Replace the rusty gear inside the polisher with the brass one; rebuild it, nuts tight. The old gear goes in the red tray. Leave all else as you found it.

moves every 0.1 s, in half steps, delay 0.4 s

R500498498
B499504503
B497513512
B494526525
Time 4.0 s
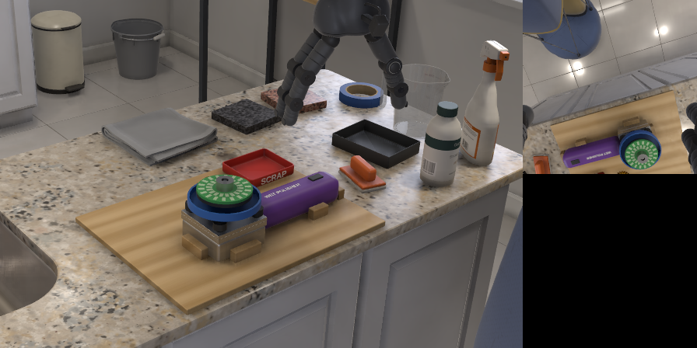C529 R537632545501600500406501467152t500408677i515590678m485590678e643539589

B491539537
B489549547
B486557554
B485562558
B484563559
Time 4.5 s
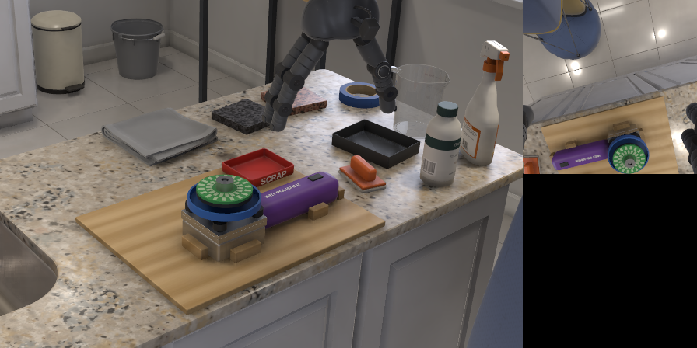C529 R530631536500600500407500462152t500408677i515590678m485590678e635540585

B485561558
R504498499 B486556553
B488548546
B491538536
B495525524
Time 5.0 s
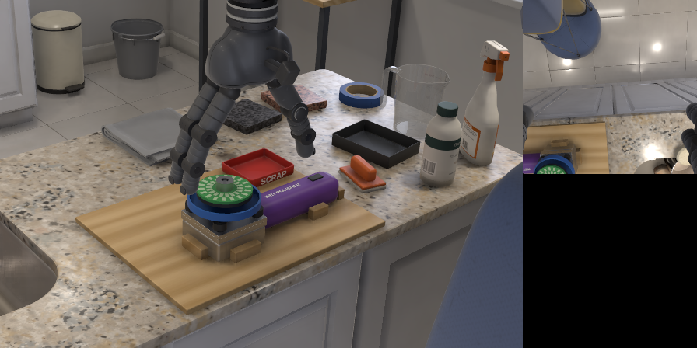C529 R500632492501600501417501444152t500408677i515590678m485590678e595539563

B498512511
hold
hold
hold
hold
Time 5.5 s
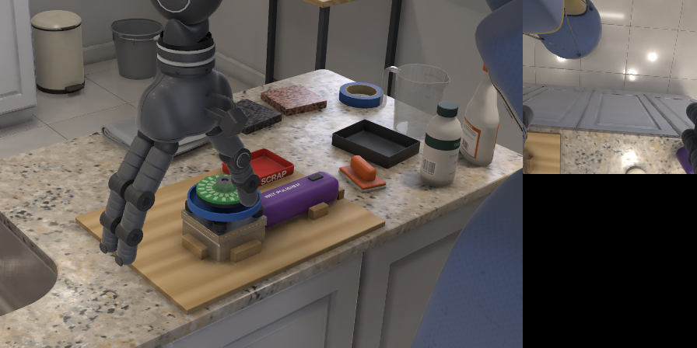C529 R485632460501600501425501434152t500408677i515590678m485590678e568539542

hold
hold
hold
R505504521500508500500t500503500i500497500m500497500
R506514545498516502500t500512500i500489500m500489500
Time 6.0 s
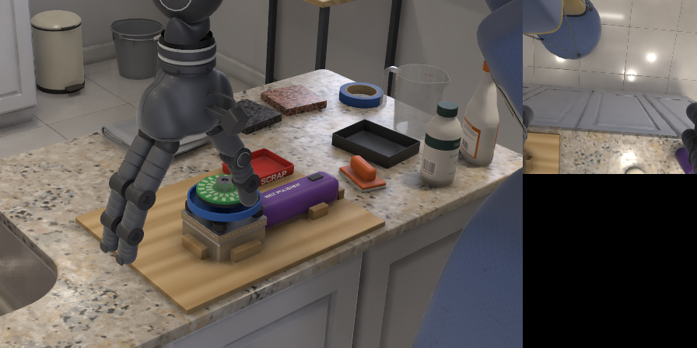C529 R486632461500600501425501434152t500408677i515590678m485590678e567539541

R506522574498524502500i500488500m500488500
R506526590500528500500t500510499i500489499m500489499
R509528600500532500500t500508499i500490499m500490499e517516579
R510532604500536500500t500507500i500489500m500489500e541502570
R509532608502538500500t500506500i500488500m500488500e543502568
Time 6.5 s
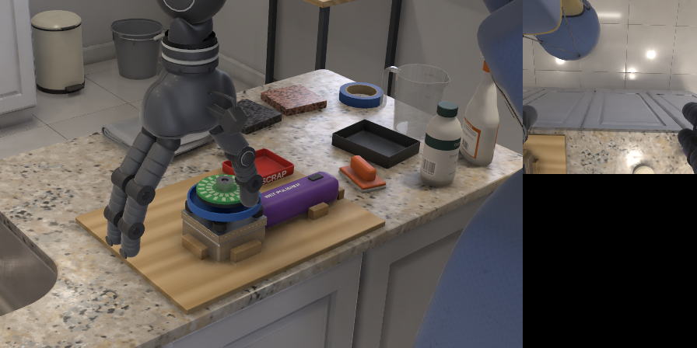C529 R486633465500600500421500438151t500412677i515586679m485586679e567541546

R509532610502538500500t500506500i500487500m500487500e532514573
R507532610500536498500t500507500i500488500m500488500e525526580
R507534612500536498500t500508500i500488500m500488500e526528578
R507534610502536500500t500508500i500488500m500488500e526528574
R507532608502538500500t500509500i500488500m500488500e527528570
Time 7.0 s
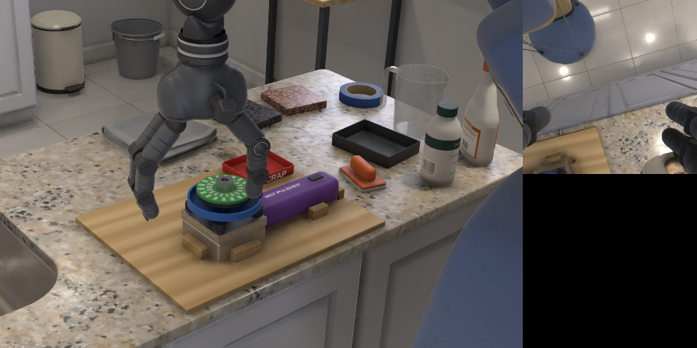C529 R488642495500600500405499467116t500427677i515566678m485566678e573544566

R509532608502538500500t500509500i500488500m500488500e529530569
R507532608502536500500t500510500i500488500m500488500e530530565
R507534608502536498500t500510500i500488500m500488500e533526557
R507534608502538498500t500510500i500488500m500488500e544506536
R507532608502538500500t500512500i500488500m500488500e544506532
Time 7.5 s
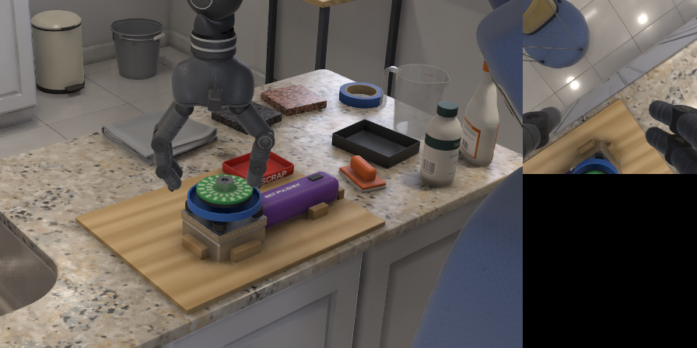C529 R490651522500600499400500497090t500438677i515550678m485550678e581551587

R507530608502536500500t500512500i500495500m500495500e539518542
R507532608502536500500t500512500i500495500m500495500e529530550
R506534608502536500500t500512500e526532548
R506532602502534500500t500502500e524532544
R506528592502532500500t500511497i500489498m500489498e521530539
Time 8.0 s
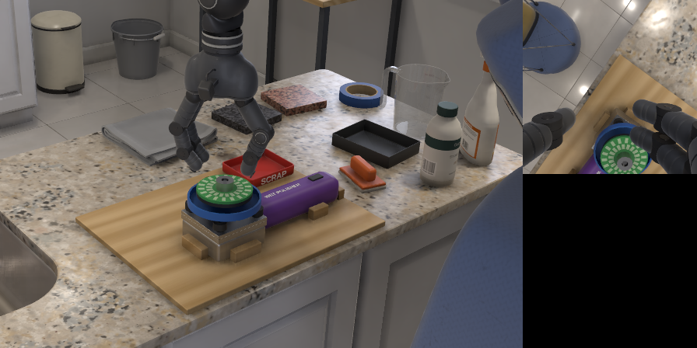C529 R492660554500600499406500534054t500455677i515531678m485531678e591556601

R504520575502526500500t500502500i500499500m500499500e516524530
R505516555502520500500t500513497i500492498m500492498
R502508527t500501501i500505501m500505501
R501500508502504500500
hold
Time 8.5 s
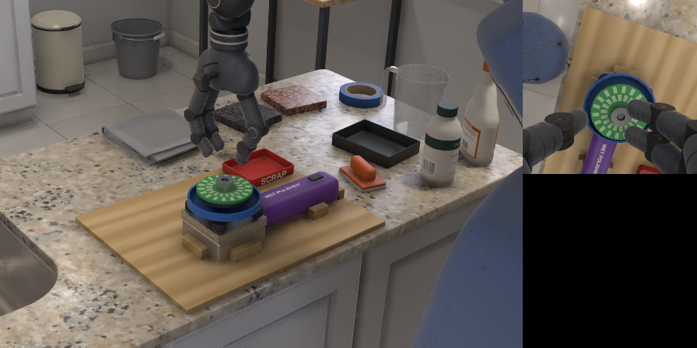C529 R494668579500600499419500559039t500466676i515527678m485527678e599564613

R499496496
hold
hold
R499496496
R499496494
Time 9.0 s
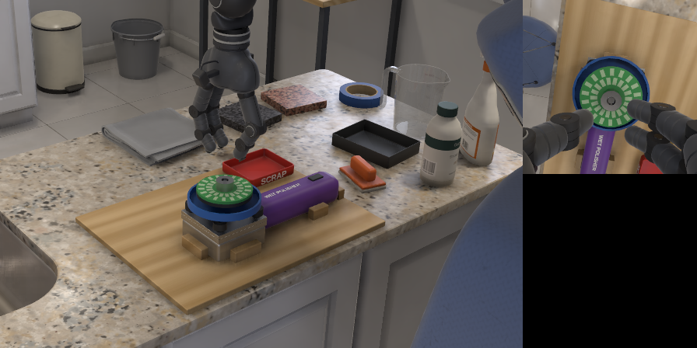C529 R494671587500600500425500566033t500471676i515527678m485527678e600566616

R499496492
R499496494
hold
hold
R500520498
R500542498
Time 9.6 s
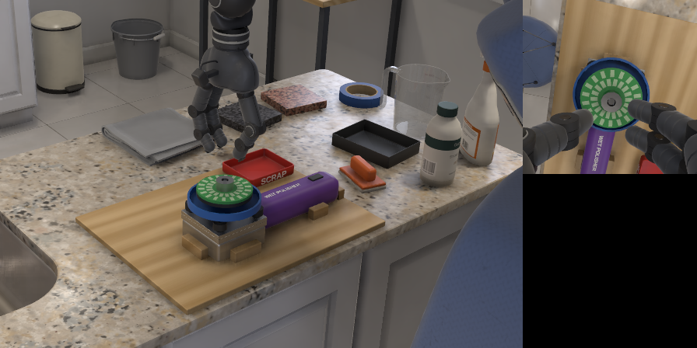C529 R494670586500600500425500566034t500471676i515528678m485528678e600566616

R500556498e485528520
R500554498e488526516
R503544496
R501536496
R501526496
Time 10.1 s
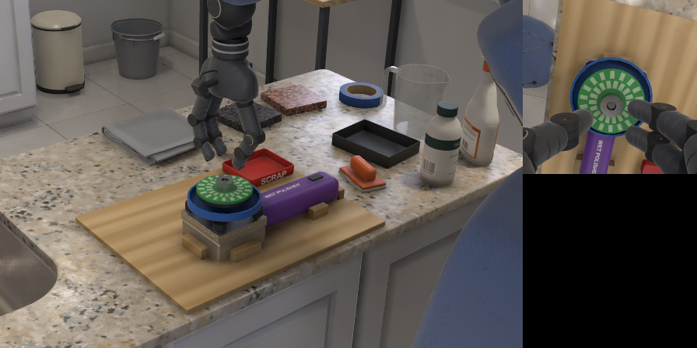C529 R494676587500600500425500566034t500471676i515528678m485528678e599569617

R501518496e492522515
R501508496e494518513
hold
hold
hold
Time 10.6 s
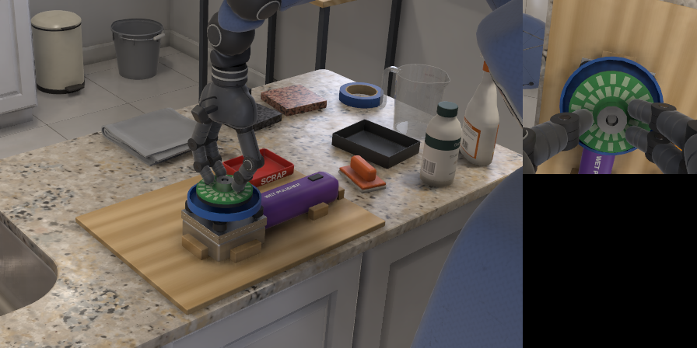C529 R494687587500600500425500566034t500471676i515528678m485528678e596574621

R501498496t500504500i500495500m500495500
R501496496
R501494496i500495500
R500494498500494500500t500504500i500495500m500495500
R500496498500460500500t500504500i500499500m500495500
R500498498500424500500e500484488
R500498498500404500500t500499500m500495500
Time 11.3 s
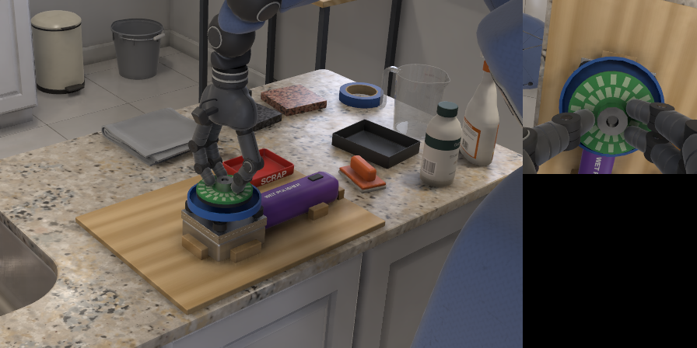C529 R494687586500600500425500566029t500474676i515525678m485525678e596575622

R500496498502400500500t500504499i500495499m500498499e500478482
R498496498502400500500t500510496i500490497m500493497
R499496496500400500500t500517493i500486495m500489495e501478480
R499496496500400500500t500517493i500486495m500487495
R501496496500398502500e503476478
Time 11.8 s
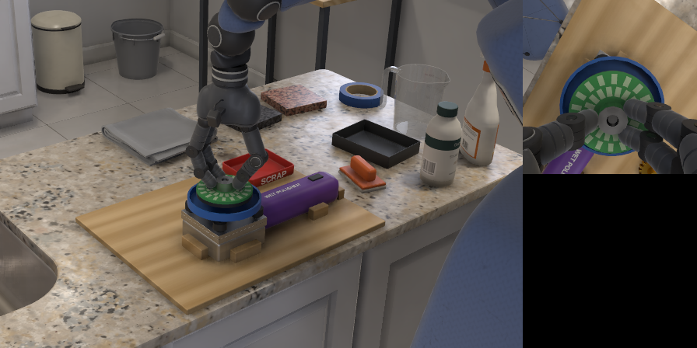C529 R494687587500600500404500527022t500477677i515524678m485520678e596572620

R501496496502396502500t500516494
R501496496502394500500e499474476
R499496494500394500500
R499496494500396500500e498476473
R501496494500396500500
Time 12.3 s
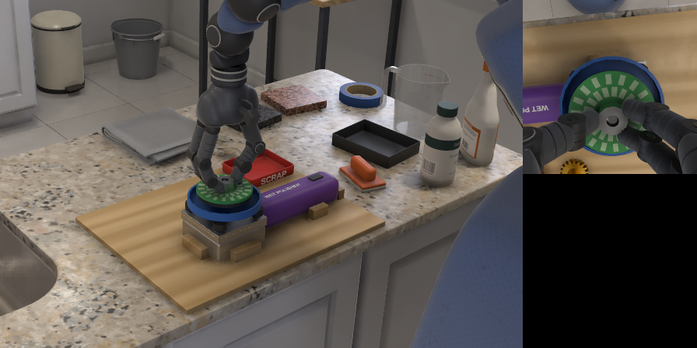C529 R494687587500600500419500441019t500479676i515521678m485519677e597566614

R501496494502396500500e496474469
R501496494500396500500
R501496494500396500500e498474469
R503496496500396502500
R503496496502396502500e497474465
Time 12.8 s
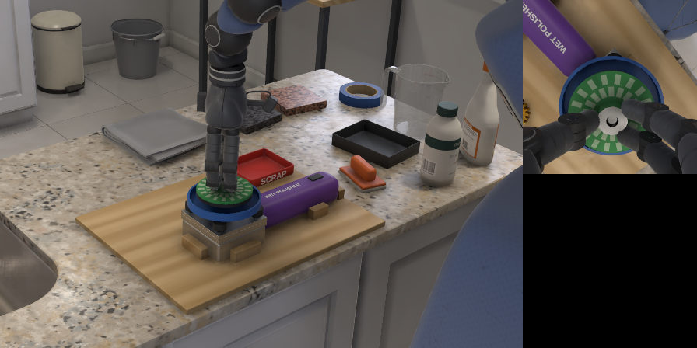C529 R493687587500600500501500400018t500478676i515521678m485518677e597559607

R503496496502396500500
R501496494502396500500e491476462
R503496496500396500500
R503496496500396500500e493476463
R503496496500396500500
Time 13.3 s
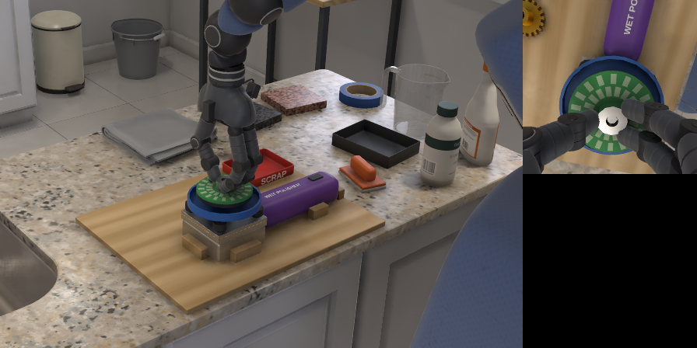C529 R493687587500600500581500442018t500478676i515520678m485518677e596552599

R503496496500396500500e491478460
R501496496500396500500
R501496496500396502500e492480456
R501496496500396502500
R500496498502394502500
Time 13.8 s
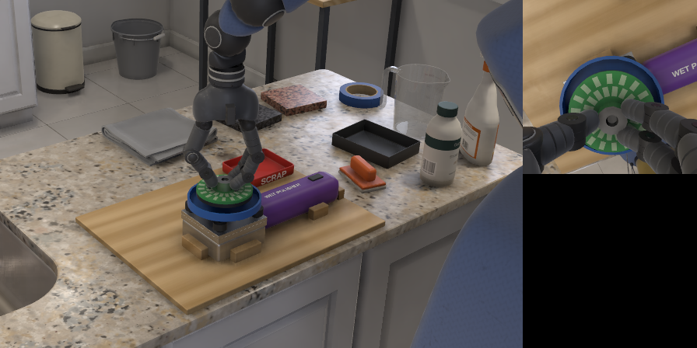C529 R493686587500600500598500522018t500478676i515520678m485518677e595545588

R500496498502394500500
R501496496500396500500e486484456
R500496498500396500500
R500496498500398502500e491492477
R499496496500400502500e496498497
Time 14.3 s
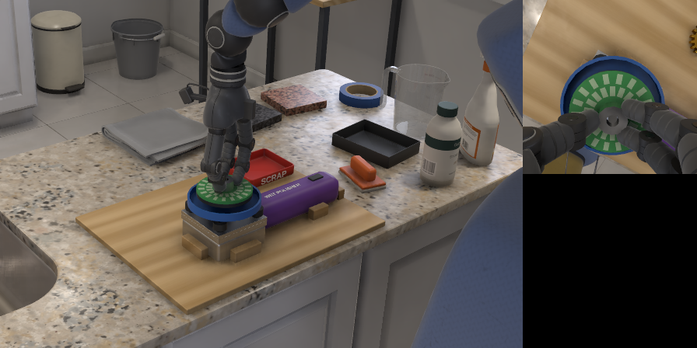C529 R494686586500600500540500592018t500479676i515521678m485518677e593540577

R499496496500426500500e497502506
R499496496500464500500
R497496495500490500500
hold
R501498496500500500500
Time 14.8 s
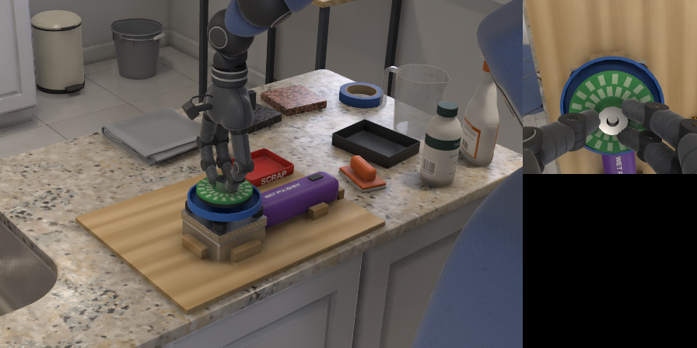C529 R494686587500600500450500586018t500479676i515521678m485519677e591536568

hold
hold
hold
hold
hold
hold
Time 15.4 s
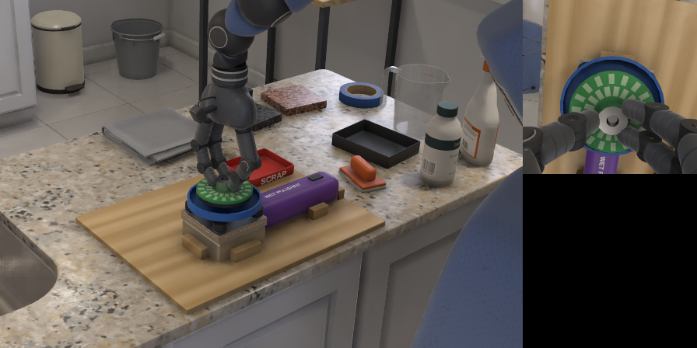C529 R494686587500600500429500571018t500479676i515521678m485519677e591536568

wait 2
R499498496500502500500t500511496i500492497m500492497e498506514
R497496494500504500500t500503499i500498499m500498499e501510522
R497496494500508500500t500499500i500501500m500501500e502512529
R497496494500516500500t500497500i500502500m500502500e503514535
R497498495500548500500t500496500i500503500m500503500e514534579
R497498495500584500500t500496500i500504500m500503500e522568636
R498498500500602500500e520576634
R500498500500608498500t500499500i500502500m500501499
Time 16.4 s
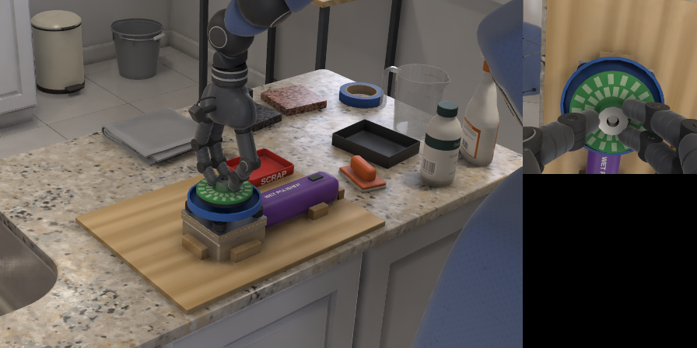C529 R494686587500600500432500573020t500478676i515522678m485520678e592537571

R499498496500606498500t500499500m500502500
R497496492500606498500m500502500
R499496496500606500500
R498498500500606500500t500499500m500501500e497528534
R498498502500606498500i500501500
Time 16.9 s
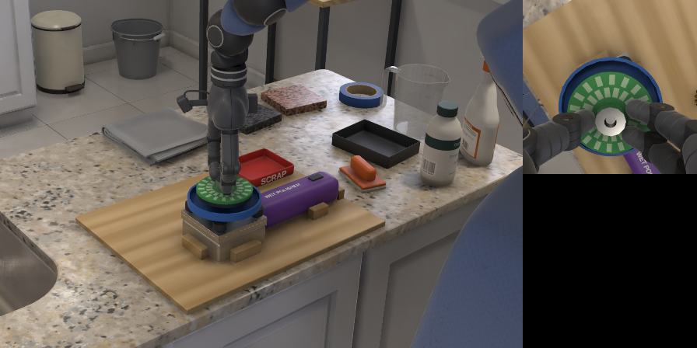C529 R494686587500600499495501600029t500473676i515526678m485524678e596550595

R498498498500606498500
R500498498500606500500m500501500e498530532
R500498498500604500500
R500498500500602500500
R500500500500602498500e494530527
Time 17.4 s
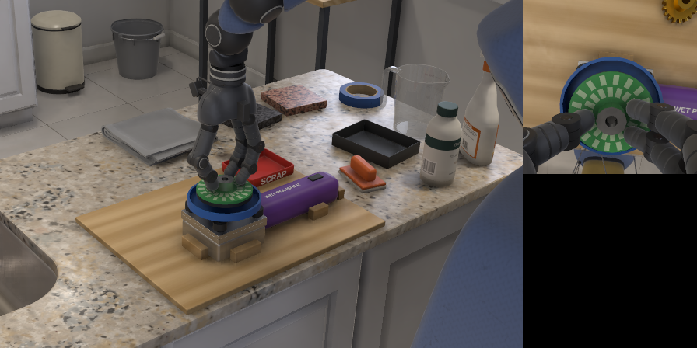C529 R493686587500600500579500562031t500472676i515526678m485526678e597557605

R500498498500602498500
R500498498500600498500e497526524
R500498498500598500500
R502498498500594500500e499526522
R503498496500592500500e499514510
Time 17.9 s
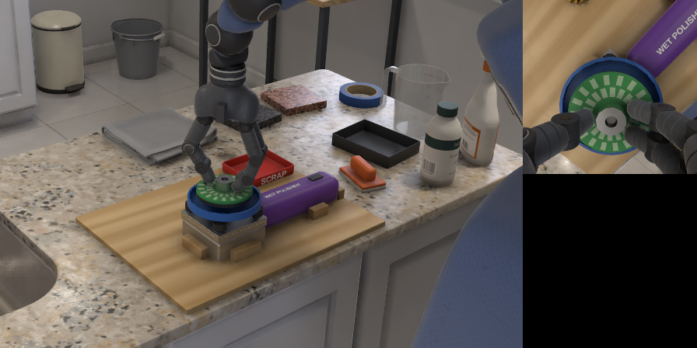C529 R493686587500600500596500473032t500472676i515527678m485527678e597564613

R501498496500594498500e497508506
R501496496500598498500
R501498496500600500500e497526520
R502500498500602500500
R502498498500602500500e497526520
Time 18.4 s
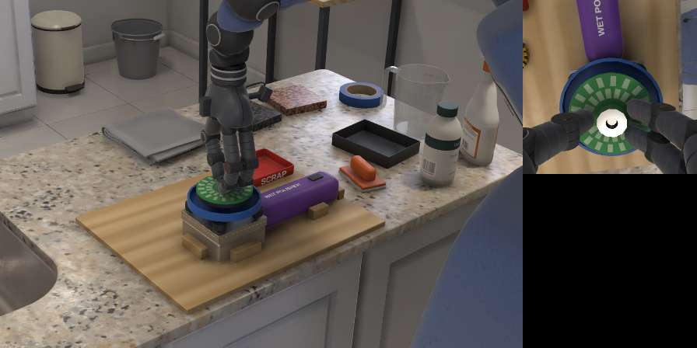C529 R494686587500600500548500412032t500472676i515527678m485527678e597570618

R503498496498602500500
R501498494498600500500e496524518
R503498496500600498500
R501496494500602498500
R501500496500602498500e494526517
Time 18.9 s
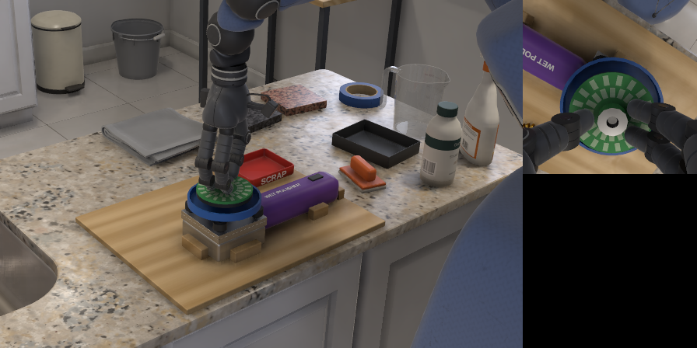C529 R494686587500600500453500412032t500472676i515527678m485527678e596575622

R499498496500602500500
R499498496500600500500e496522514
R501498494500600500500
R501498496500602500500e496522512
R499498496500576500500
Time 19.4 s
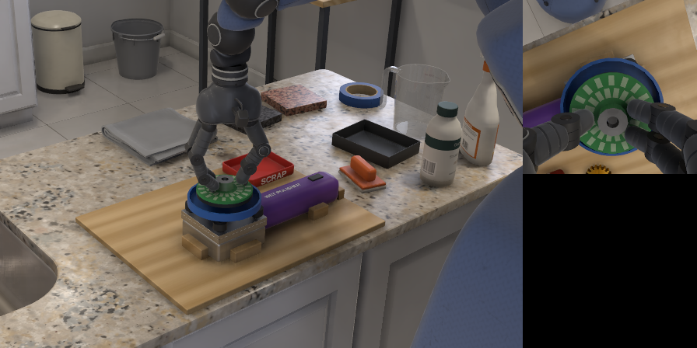C529 R494686587500600500401500483032t500472676i515527678m485527678e595581626

R499498496500536500500
hold
hold
hold
hold
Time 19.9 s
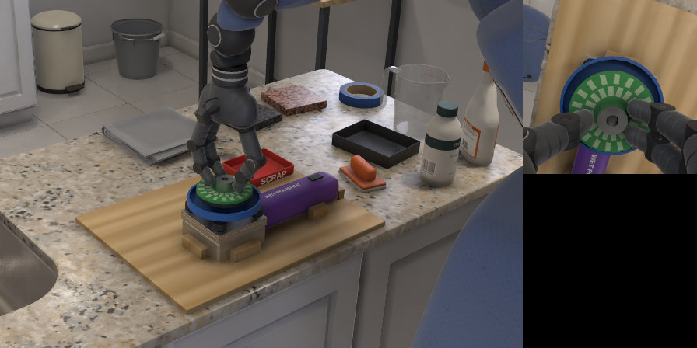C529 R494686587500600500422500563032t500472676i515527678m485527678e594586628

R500498498
hold
R502498498
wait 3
R499496496t500504500i500495500m500496500e499492496
R499496496500498500500e499484490
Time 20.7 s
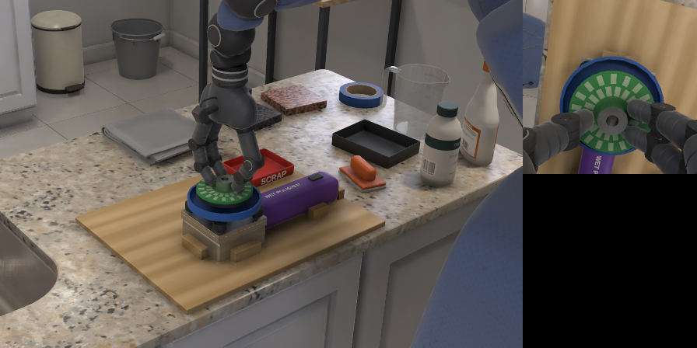C529 R494686586500600500425500566032t500472676i515527678m485527678e594586629

R499496496500496500500m500496500e501488492
R499498496500494500500t500504500i500495500m500496500
R500498498500494500500t500504500i500495500m500496500
Rt500499500i500499500m500501500
R500498498500496500500t500503499i500498499m500498499
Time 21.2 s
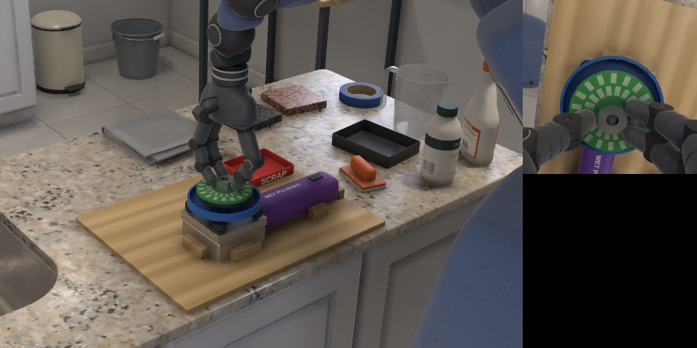C529 R494686587500600500424500565027t500475676i515524678m485525678e594584628

R500498498500488500500t500506498i500495498m500496499
R500498498500456500500t500508497m500495498
R500498498502422500500i500494498e501486490
R500498498502404500500t500509498i500493498m500494499
R500496498500398500500t500509498i500492498m500494499e504478486
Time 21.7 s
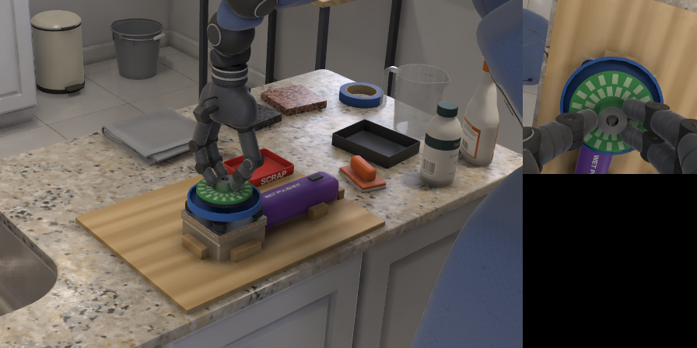C529 R494686586500600500422500563024t500476677i515522679m485523678e595583627

R500498498500398500500
R498498498500398500500t500508497m500494498e502480486
R498498498500398500500i500492497
R499498496500398500500e502480484
R501498496502398502500
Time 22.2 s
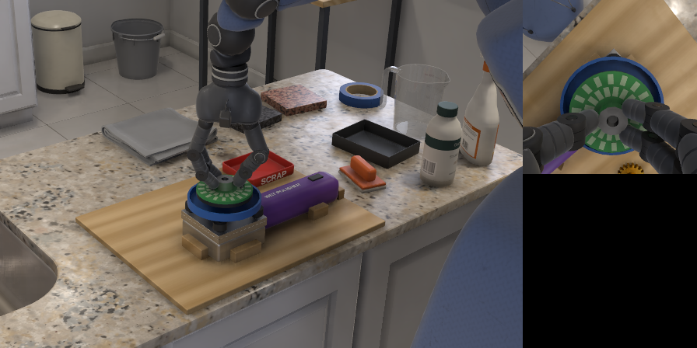C529 R494686587500600500401500511021t500478676i515521678m485521677e595579625

R501498496502398502500e504478484
R501498496500400500500
R499496496500400500500e498478482
R501498496500398500500
R501496494500398500500e501476478
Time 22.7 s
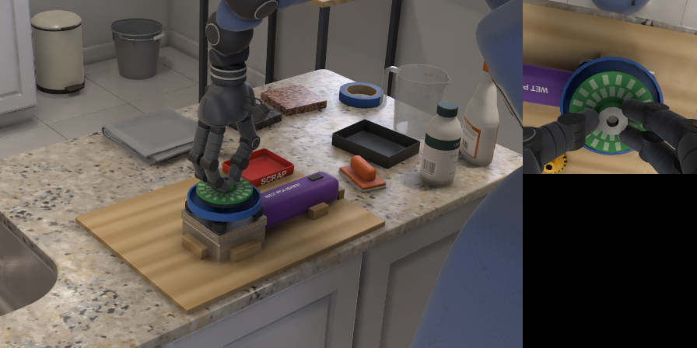C529 R494686587500600500438500421020t500478676i515521678m485521678e596573620

R501498496500398500500
R501498496502398502500e501476478
R501496494502400502500
R501498494500400500500e499476476
R501498496500398500500
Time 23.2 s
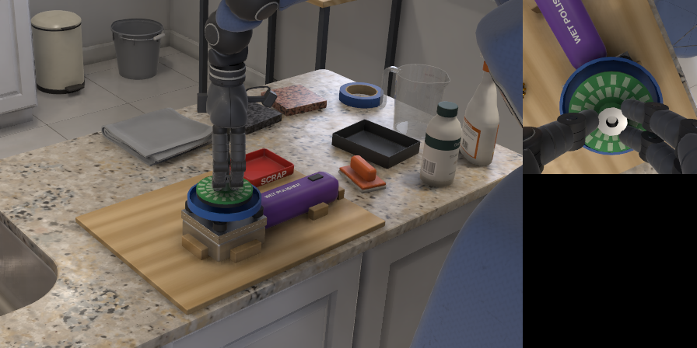C529 R493686587500600500524500403020t500478676i515520678m485521677e596567615

R501496496500396500500
R501496496500396500500e498474471
R501498496500394500500
R501496494502394502500
R501496496502394502500e500474468
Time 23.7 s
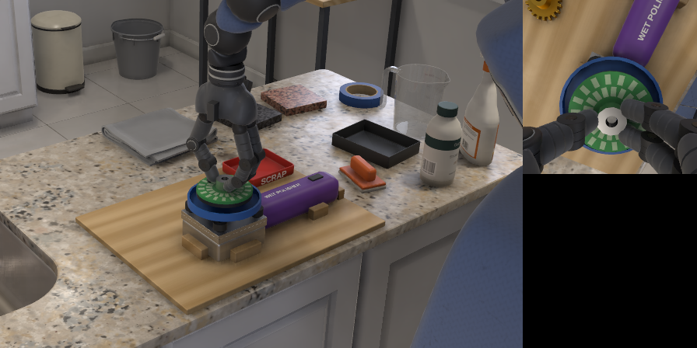C529 R493686587500600500592500460020t500477676i515520677m485520677e597560608

R503498496500396500500
R503496496500394500500
R501498496500394500500e497476465
R503498496500394502500
R501498496500396502500
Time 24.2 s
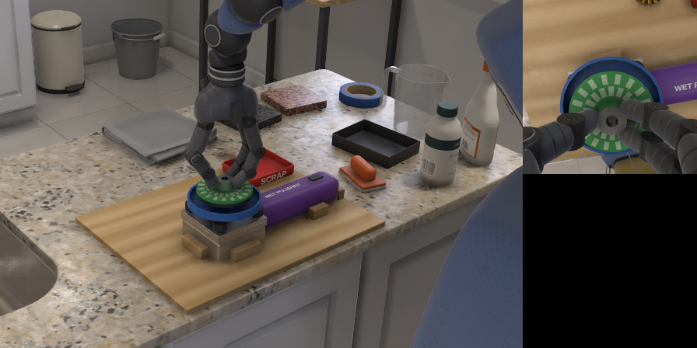C529 R493686587500600500586500551020t500477676i515520677m485520677e596553600

R501498496500394502500e493476461
R501498496502394500500
R501496496502394500500
R500498498500402500500
R500498498500436500500
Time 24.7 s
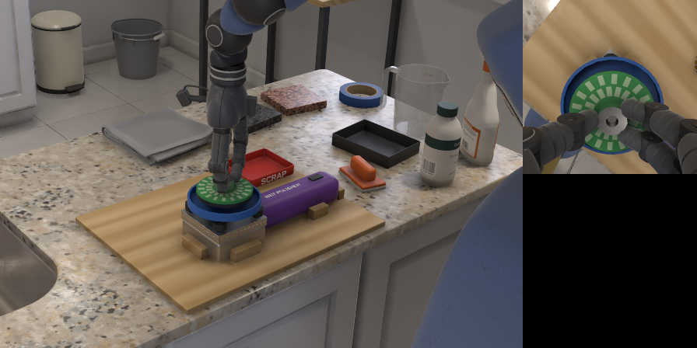C529 R494686586500600500508500600020t500478676i515520677m485520677e596547590

R499498496500476500500
R499498496
hold
Rt500507498i500495499m500496499
R499498496500502500500t500502500i500498500m500499500
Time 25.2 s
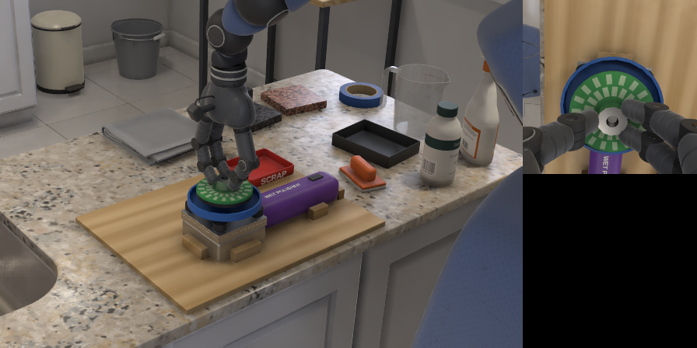C529 R494686587501600500433500575020t500478676i515521677m485521677e594541580

R499498496500504500500t500499500i500501500m500501500
R499498496500508500500t500498500i500502500m500502500
R499498496500516500500t500497500i500503500m500503500e505518535
R499498496500548500500t500497500i500503500m500503500e512548586
R500498498500584500500i500503500m500502500
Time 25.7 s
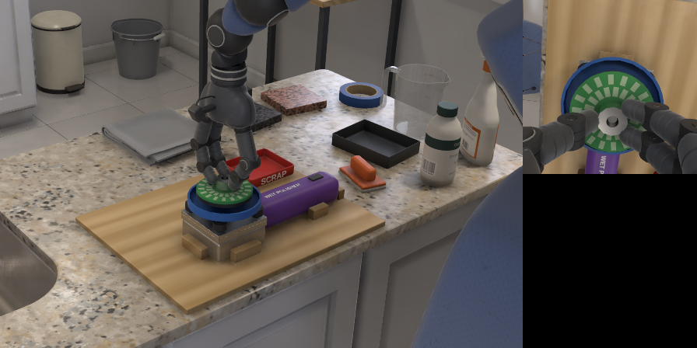C529 R494686587501600500430500572021t500477676i515521678m485521678e594541580

R500500500500602500500m500501500
R499498496500606500500t500499500m500501500
R497496494500606498500t500499500i500501500
R499498496500606498500t500499500i500501500m500501500
R498500498500606498500t500499500
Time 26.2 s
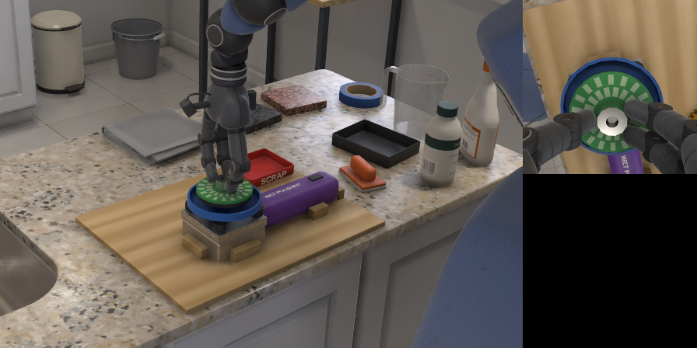C529 R494686587500600500467500594029t500474676i515525678m485525678e596547592

R498498500500606500500t500499500i500501500m500501500e497530534
R498498500500606500500
R498496498500604500500
R498498498500602498500e496528530
R500498500500600498500
